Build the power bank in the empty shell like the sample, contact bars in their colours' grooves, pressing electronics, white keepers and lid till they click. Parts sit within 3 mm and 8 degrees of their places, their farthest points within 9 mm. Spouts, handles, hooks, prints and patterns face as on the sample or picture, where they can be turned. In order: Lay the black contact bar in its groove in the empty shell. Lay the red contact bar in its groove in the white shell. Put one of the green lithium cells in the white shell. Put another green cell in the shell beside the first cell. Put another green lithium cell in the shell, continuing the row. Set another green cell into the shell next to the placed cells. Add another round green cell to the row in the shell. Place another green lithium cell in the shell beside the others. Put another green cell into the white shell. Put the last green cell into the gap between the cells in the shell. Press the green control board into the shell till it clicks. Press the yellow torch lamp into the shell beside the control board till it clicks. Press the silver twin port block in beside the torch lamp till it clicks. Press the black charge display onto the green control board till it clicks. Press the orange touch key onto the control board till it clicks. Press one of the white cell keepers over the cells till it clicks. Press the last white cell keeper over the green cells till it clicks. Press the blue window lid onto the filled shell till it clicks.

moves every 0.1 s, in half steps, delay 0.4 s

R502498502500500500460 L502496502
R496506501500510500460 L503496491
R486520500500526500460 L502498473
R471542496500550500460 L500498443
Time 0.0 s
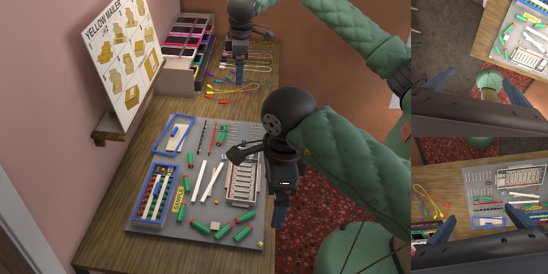C541 R527648489500600500494500400110e599611591 L533640355500600500505500600110e620606265

R456562492500574500460e470508478 L497498413e524534472
R446578490500590500460e465508471 L494496392e532540469
R440586491500598502475e461512469 L497496383e534544469
R440590493500598502500e459518468 L497496385e530542473
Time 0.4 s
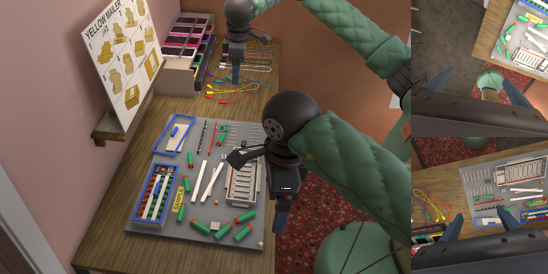C541 R525652488500600500481500402065e598612591 L533640351500600500506500600110e621607264

R443592494498598502500e457520466 L496496391e525536478
R443608494498598502500e452528463 L497496411e518528483
R442622492500594502500e447536459 L499496441
R453618495500580500500e450540463 L502496471
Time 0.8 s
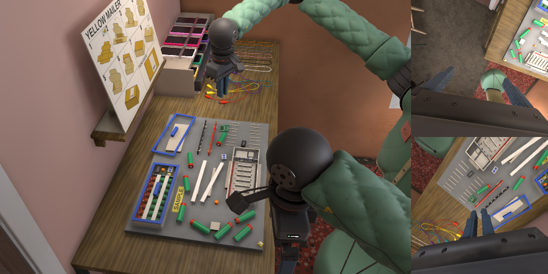C541 R513669486500600501425501434011e592613586 L531640328500600501506499600110e629617256

R469588497500554500500e461536471 L503496491
R484552498498530502500e475524481
R496528501 L505494503
R502504502500502502500
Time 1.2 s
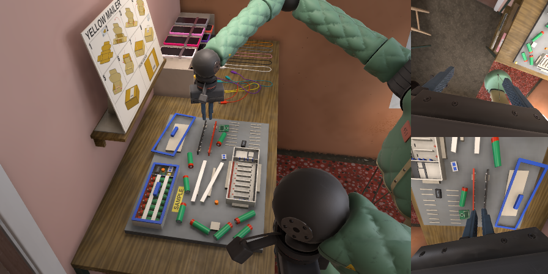C541 R500694484500600500400500499011e584618580 L530640311500600501506499600110e635624252

R504500501
hold
R500498502
hold
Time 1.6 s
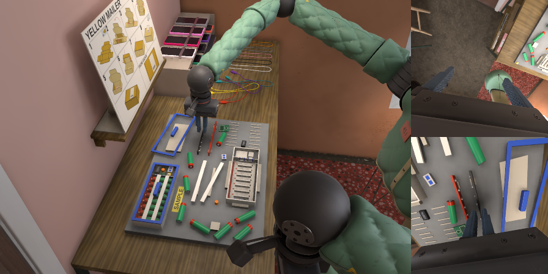C541 R497704484500600500402500518011e580622577 L530640310500600500505500600110e636624252

hold
hold
hold
hold
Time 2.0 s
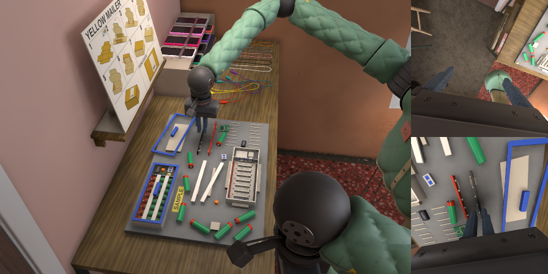C541 R497704484500600500402500518011e579622577 L530640310500600500505500600110e636624252

R505496503 L505494503
R505494503 L505492503
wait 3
R500514500
R500530500
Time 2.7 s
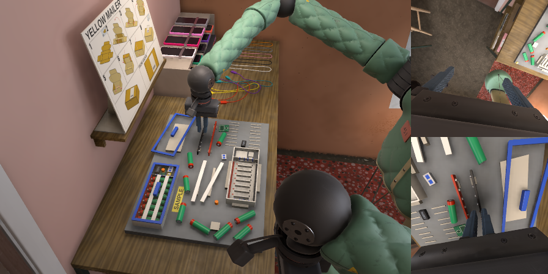C541 R497704484500600500402500518011e580622577 L531639310500600500505500600110e636624252

R500528502
R500514502
R502504502
hold
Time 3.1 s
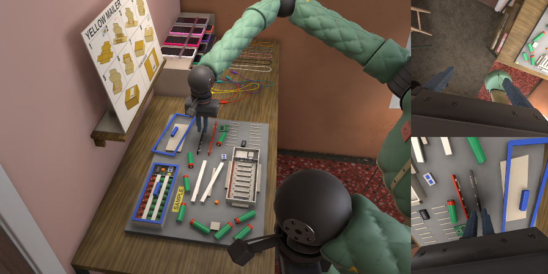C541 R497705484500600500402500518011e579622577 L531639310500600500505500600110e636624252

hold
hold
R502498502500502500497
R502498502500502500497
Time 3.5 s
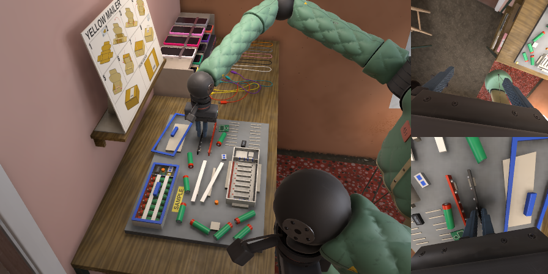C541 R497709484500600500402500518011e578625577 L531639310500600500505500600110e636624252

hold
R502496502498500500497
hold
hold
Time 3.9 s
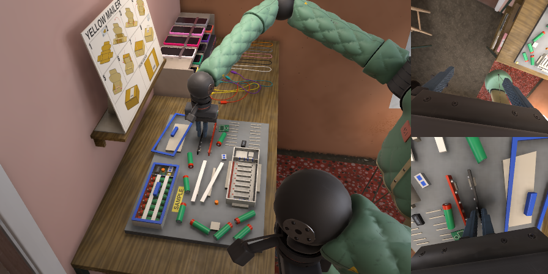C541 R497709484500600500402500519011e578625577 L531639310500600500505500600110e636624252

R502494502
R502478502
R502458502
R504442499500502500500
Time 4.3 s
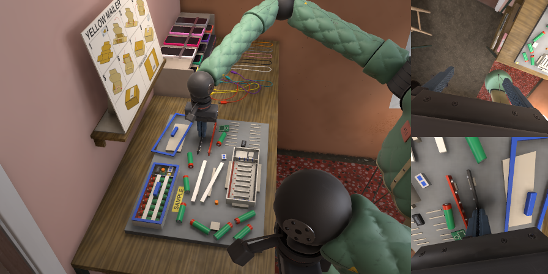C541 R497709484500600499402500519003e579625577 L531639310500600500505500600110e636624252

R507438495500508500500e500474486
R516454484500530500500e494470477
R526474468500554500500
R536486454502574500500
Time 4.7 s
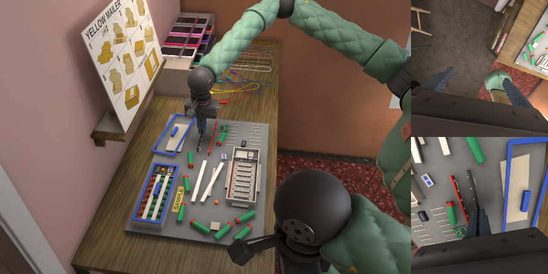C541 R497704484500600499402500519003e579623577 L531639310500600500505500600110e636624252

R541488447502588502500
R544488443500594502500e487460455
R544490443500594500500e489458453
R546490443500594500500e486458447
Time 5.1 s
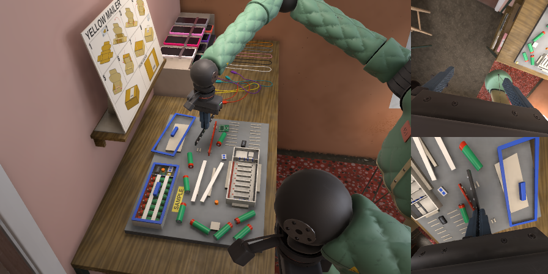C541 R501696478500600500411500546003e581617575 L531639310500600500505500600110e636624252

R544494445500594500500e486462447
R542494445500594500500e488460443
R544498445502596500500e487460437
R544498445502594500500e488460435
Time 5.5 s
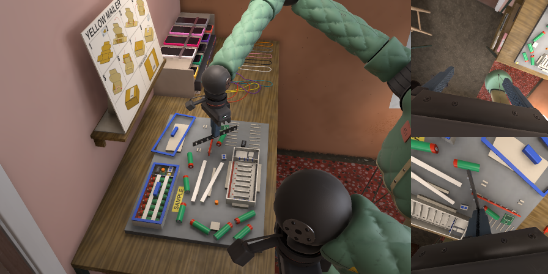C541 R509694466500600501460499592003e580607568 L531639310500600500505500600110e636624252

R544500445500594500500e490458433
R544504445500592498500e492460430
R544504445500592498500
R544506443500596498500
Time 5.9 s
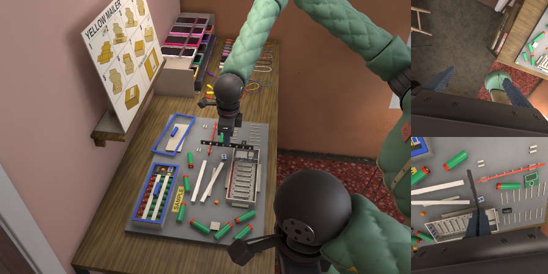C541 R519694454501600502528498596003e579597557 L531639310500600500505500600110e636624252

R544508443500594500500
R543510447502590498500
R541510449500586498500
R531510463500566498500
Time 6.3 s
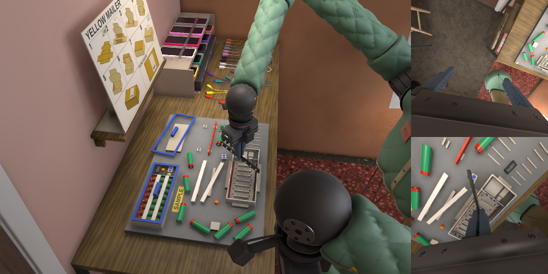C541 R528696441503600501583497556003e580586544 L531639310500600500505500600110e636624252

R521506477500544500500
R511506490500522500500
R504506497
R500504502
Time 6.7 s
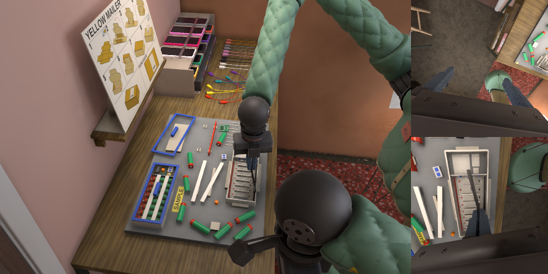C541 R536698430504600500600496496003e582576528 L531639310500600500505500600110e635624252

hold
hold
hold
R502504502
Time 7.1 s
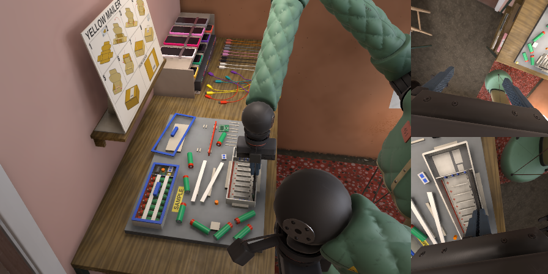C541 R537700428504600499598496481003e582573522 L531639310500600500505500600110e635624252

R502512502500502500500
R502516502
R504516501
R506514501
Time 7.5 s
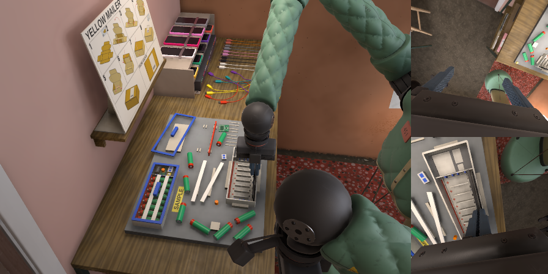C541 R537700428504600499598496482003e582573522 L531639310500600500505500600110e635624252

R508512501
R508508501
R506504501
R504500501
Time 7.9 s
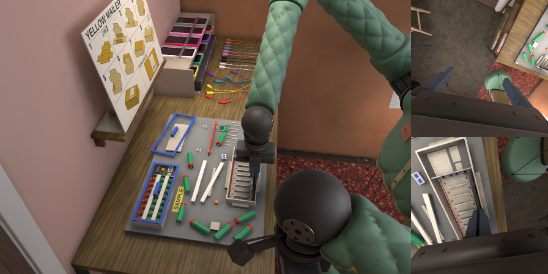C541 R538704428504600499598496481003e581575521 L531639310500600500505500600110e635624252

hold
hold
R502498502500500500510
R502498502500500500507
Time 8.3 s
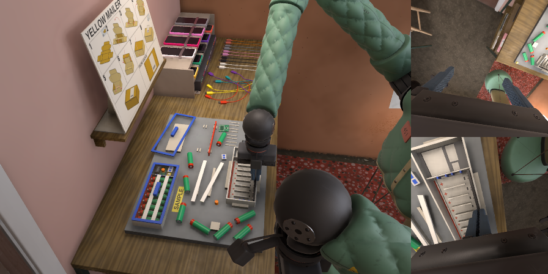C541 R539706427504600500598496481003e580575520 L531639310500600500505500600110e635624252

hold
R502496502
hold
R502492502
R504488501
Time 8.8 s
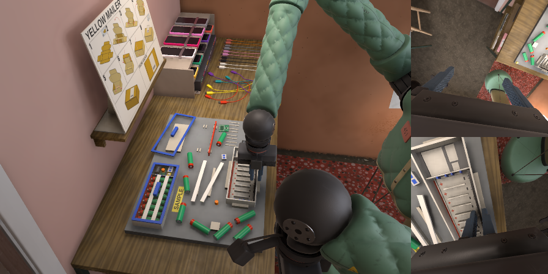C541 R539707427504600500598496481013e580575520 L531639310500600500505500600110e635624252

R508490501499500504500
R512496500499500508500
R510506501
R504512501501500504500
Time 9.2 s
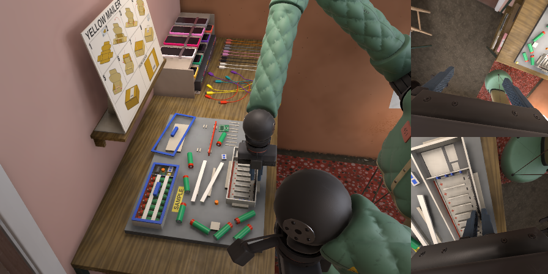C541 R539706427504600500598496481010e580575520 L531639310500600500505500600110e635624252

R500518502
R500516502
R502504502
R504498501
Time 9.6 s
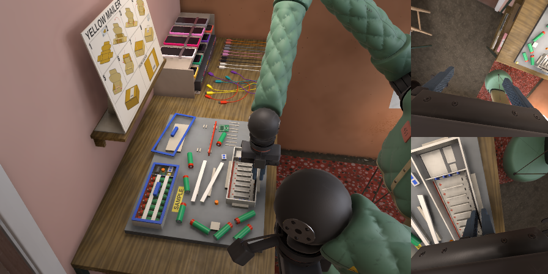C541 R540706427500600499598499481010e582572518 L531639310500600500505500600110e635624252

hold
hold
hold
R503480504
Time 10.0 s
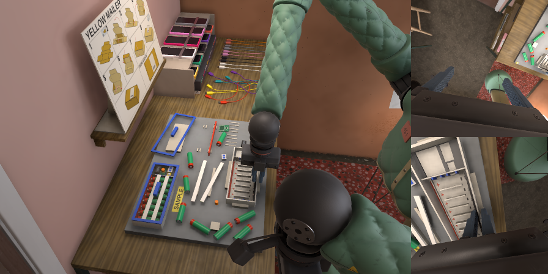C541 R540708427500600500598500481010e582573517 L531639310500600500505500600110e635624252

R499464506
R487460524
R475468546
R457476577
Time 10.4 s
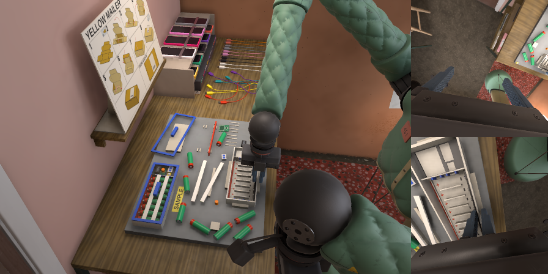C541 R540708427500600500598500481010e582573517 L531639310500600500505500600110e635624252

R442482600
R434486611
R434492613
R436500611
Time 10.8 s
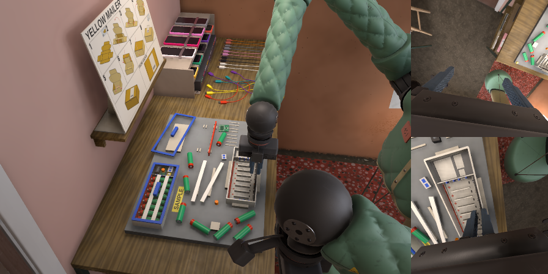C541 R537701432500600500598500481010e585571524 L531639310500600500505500600110e635624252

R434504611
R437510604e483582587
R442516598e476606601
R457522577e477598578
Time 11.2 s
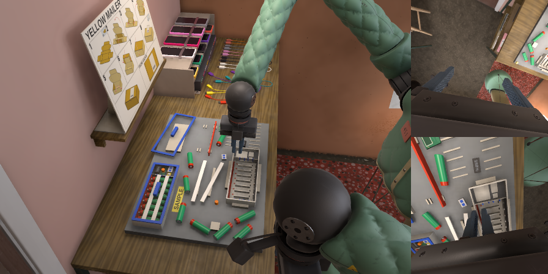C541 R524699454500600499598500481010e587576541 L531639310500600500505500600110e635624252

R474518546e480568543
R492510517e482542515
R500500502
hold
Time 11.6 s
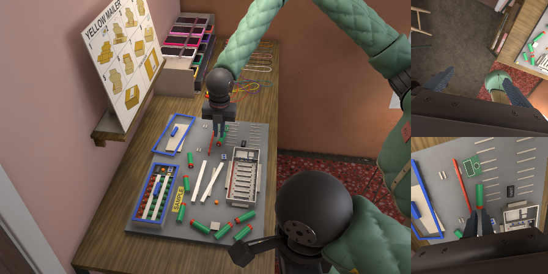C541 R510702476500600499598500481010e587590561 L531639310500600500505500600110e636624252

hold
hold
hold
hold
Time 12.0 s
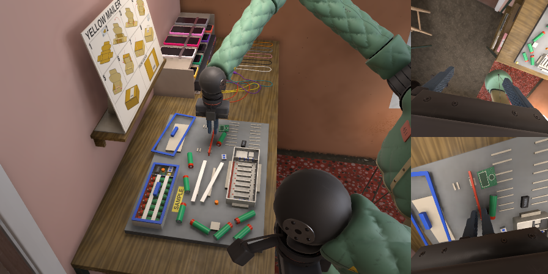C541 R506704482500600500598500481010e586598568 L531639310500600500505500600110e636624252

R502514502
R504528501
R502526502
R502512502
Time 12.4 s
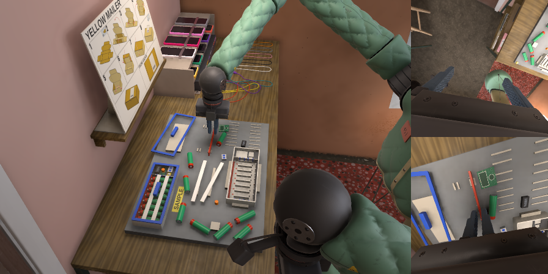C541 R506705482500600500598500481010e586598568 L531639310500600500506500600110e636624252

hold
hold
hold
hold
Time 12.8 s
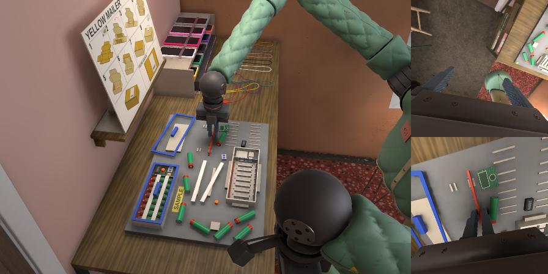C541 R506709482500600500598500481010e584600568 L531639310500600500505500600110e636624252

R500498502500500500497
hold
R502498502
R504498501500500500497
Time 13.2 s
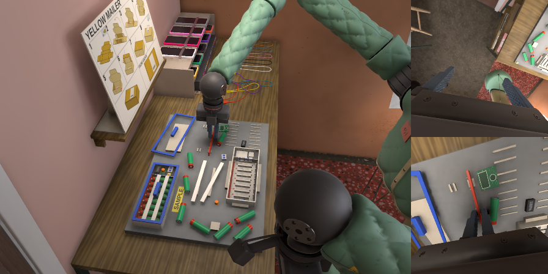C541 R507710482500600500598500481010e584600568 L531639310500600500505500600110e636624252

hold
hold
R502494502
R502476502
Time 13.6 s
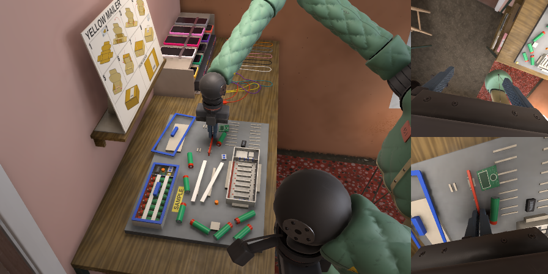C541 R506710482500600500598500481003e584600568 L531639310500600500505500600110e636624252

R502456502500500500504
R502440500500498500500
R504436497500492500500
R506456487500472500500
R510478472500448500500
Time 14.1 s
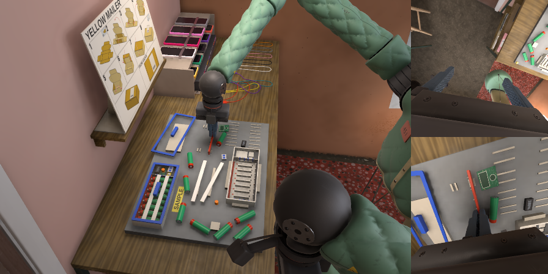C541 R506707482500600500598500481003e584600568 L531639310500600500505500600110e636624252

R514490459500426498500e473522482
R515492451500412498500e468524478
R516492447500406500500e466528477
R519492449500408500500e466528477
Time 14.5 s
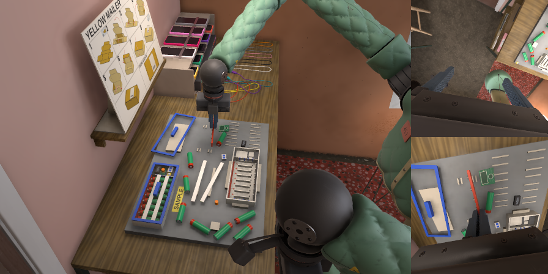C541 R507696480500600500600500496003e587597569 L531639310500600500505500600110e636624252

R519494451500408500500e466530477
R517494449500404500500e464530473
R517498449500404500500e463530469
R516498447500406500500e465530469
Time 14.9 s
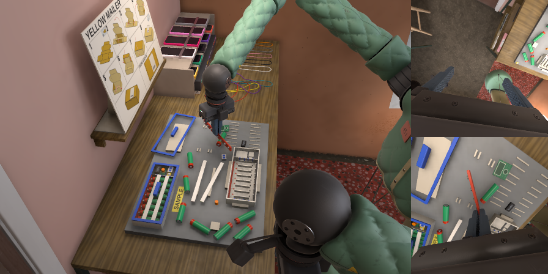C541 R510695469501600501583499556003e583600566 L531639310500600500505500600110e636624252

R516500447500406500500e465532467
R517502449500406500500e465530467
R517504451500406500500
R519502451500406502500
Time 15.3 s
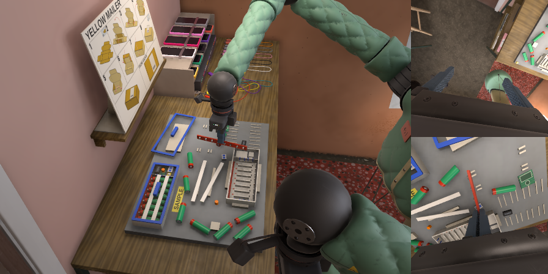C541 R513695458500600502527498596003e578605562 L531639310500600500505500600110e636624252

R519506449500406502500
R516506447500406502500e468530460
R517510451500408500500e470528460
R517508453500414500500
